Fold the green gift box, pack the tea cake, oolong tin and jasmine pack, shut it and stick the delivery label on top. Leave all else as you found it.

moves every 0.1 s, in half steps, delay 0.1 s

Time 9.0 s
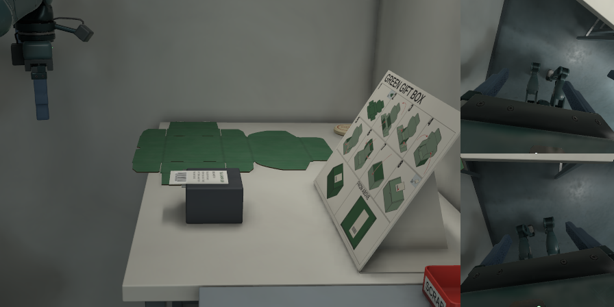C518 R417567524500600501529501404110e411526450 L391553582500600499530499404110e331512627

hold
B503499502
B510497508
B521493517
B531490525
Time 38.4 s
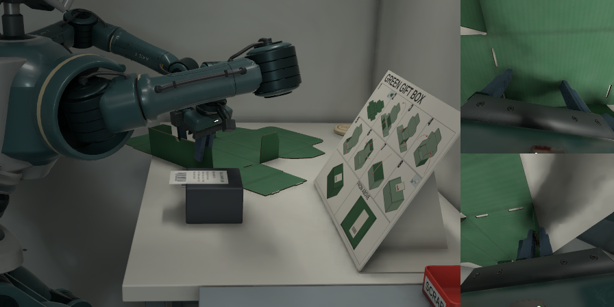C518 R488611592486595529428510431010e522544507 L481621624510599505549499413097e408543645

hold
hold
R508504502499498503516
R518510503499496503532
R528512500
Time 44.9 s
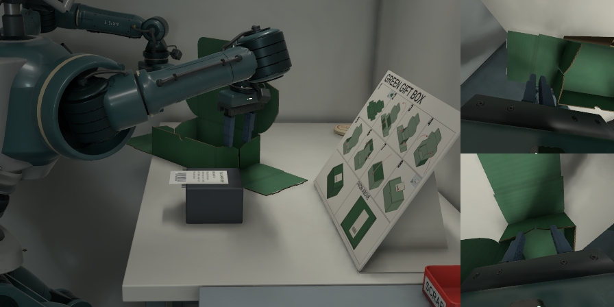C518 R509603598492599507429499430052e519540519 L452600655501600500569500428003e377536654

L436556569498496501495
L436562566
L442558561
L465536539
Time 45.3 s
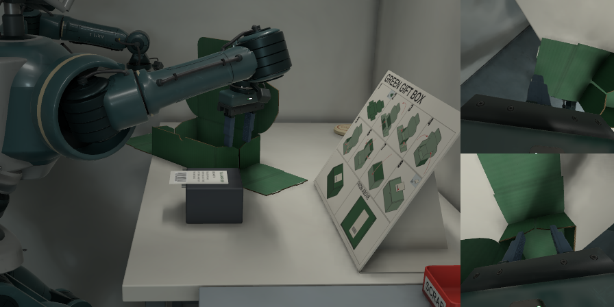C518 R509603598492599507429499430052e519539519 L438612669500600499570499429000e365543656

L489514513
hold
L503502501
hold
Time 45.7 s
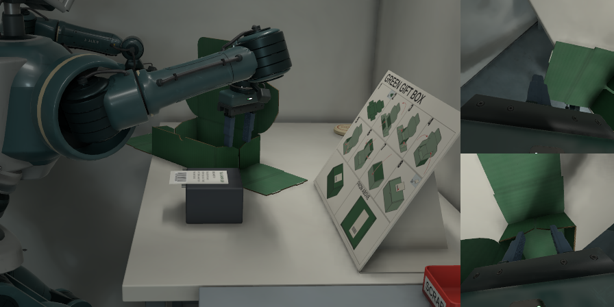C518 R509603598492599507429499430052e519539519 L437614671500600500570500429000e364544656

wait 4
L503504501
hold
hold
hold
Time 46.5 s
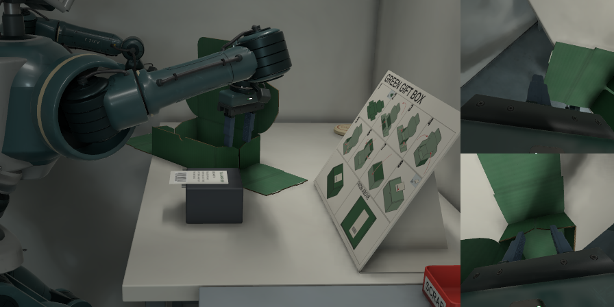C518 R509603598492599507429499430052e519539519 L437614671500600500570500429000e365544657

L504518500
L508534498
L508542498
L508538498
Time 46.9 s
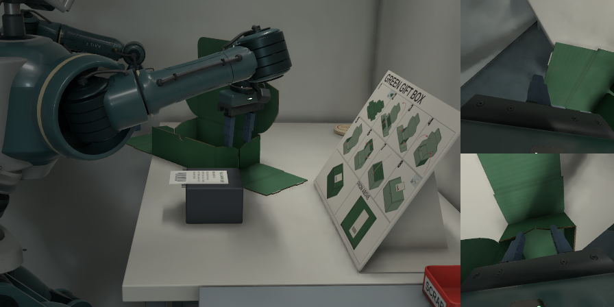C518 R509603598492599507429499430052e519540519 L438620670500600500570500429000e366546657

L511524491
L514508488e513496499
L511492491498502497500e503490498
L509482492494502494500
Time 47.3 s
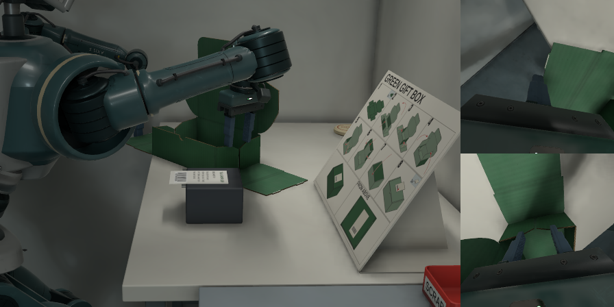C518 R509603598492599507429499430051e519540519 L439622669500600500570499429000e368546657

L509472492491500492500
L512466489489500488500
L518464483483500482500
L524464477478502478500
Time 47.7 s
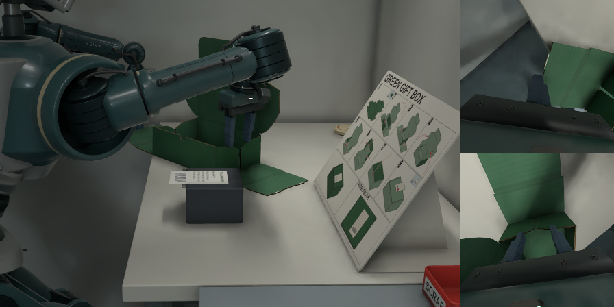C518 R509603598493599507429500430051e519540519 L441615668509599492570488430000e364546657

L526472476474502475500
L525484474472502475510
L523494475472502475508
L522502478472500475518
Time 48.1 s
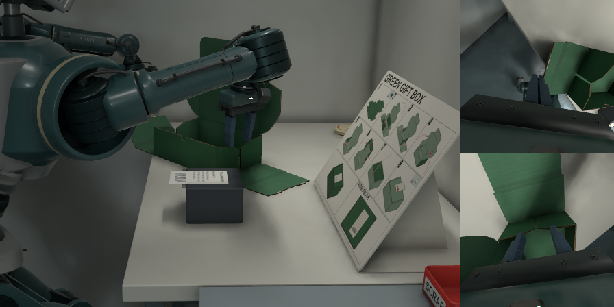C518 R509603598493599507429500430051e519540519 L445611663526593474565463434005e359550657

L518506483471500473500
L515510487472500472522
L517512486479496471500
L527512478482494469519
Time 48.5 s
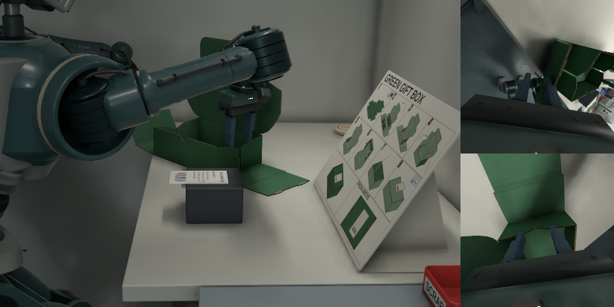C518 R509603598493599507429500430051e519540519 L448612660544579458556439444032e355557657

L531510473484492468500e479524496
L533506472484490468516
L536500470483488470500
L539496468484488472504
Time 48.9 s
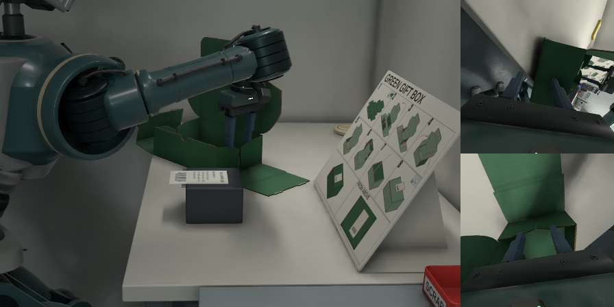C518 R509603598493599508429500430051e519539519 L455613654564561454543421456056e350562656

L539488468489486476500e488532495
L540482466495486482500e491526496
L538474469505486493500e497502499
L535470473514484501506e506476503
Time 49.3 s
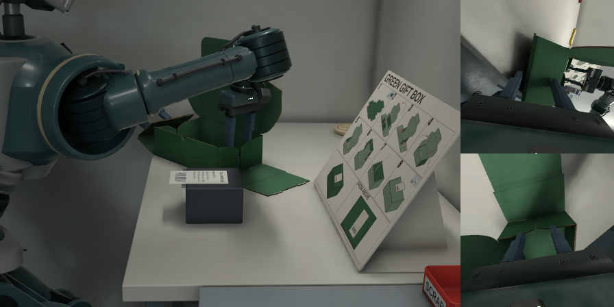C518 R509603598493599508429500430051e519539519 L463609648576550459537415463059e349567656

L534474474523484508500e516452507
L534482474528486512500e532440507
L534488474530486513500e542430506
L532494475531486514500e554422502
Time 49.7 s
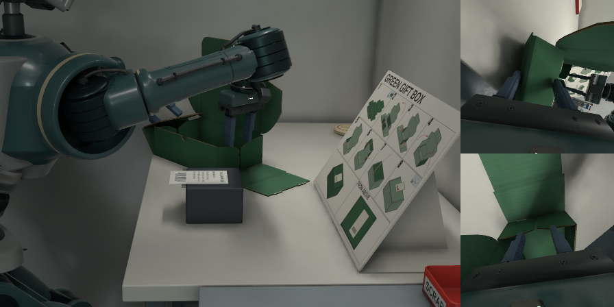C518 R509603598493599508429500430051e519539519 L470604642576562478547426452065e354554657

L531498478531488514500
L530502480531490517500
L524508486531492517500
L517510493531494519497
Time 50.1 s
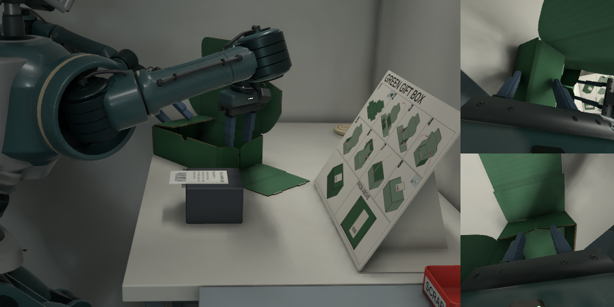C518 R509603598493599508429500430051e519539519 L475604637568573499558445441065e368542656

L512514498531496519500e560468489
L511516499529496518494e561472486
L507520500529498518500e558480485
L505526501529498518488e556484484
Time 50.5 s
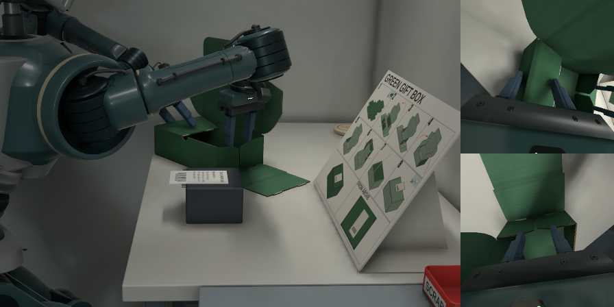C518 R509603598493599508429500430051e519539519 L476606637558579519566468432059e380536653

L501530506526498517500
L500532504522500518490
L495532507520500519490
L493528508514500517490
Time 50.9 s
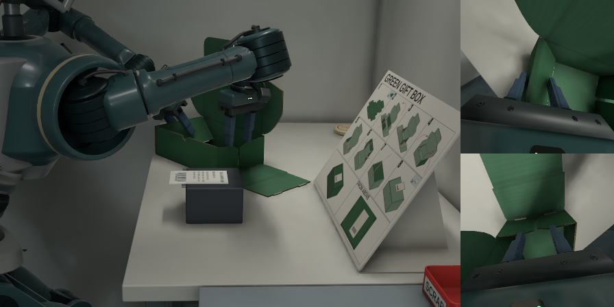C518 R509603598493599508429500430051e519540519 L476610638547581535570490429039e390533650

L493522511511500515490
L491516512510500513490
L483508514508500509490
L480504514504500507484
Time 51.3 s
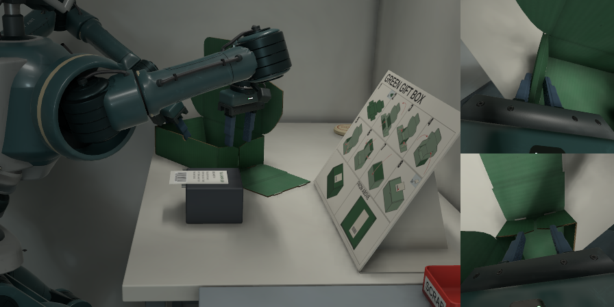C518 R509603598492599508429500430051e519540519 L473613640541581541570502428020e393532648

L485502511
L494500506
R503520498
L497500506501498502495
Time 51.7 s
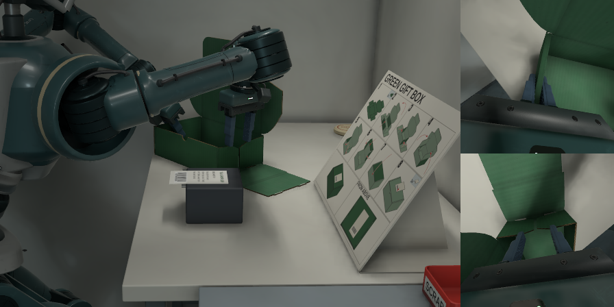C518 R509603598492599508429500430051e519540519 L472613640540582541569502428010e391532649

L497502506501498502495
L498502508504496502495
L499502510506496499500
L500500512512496493500
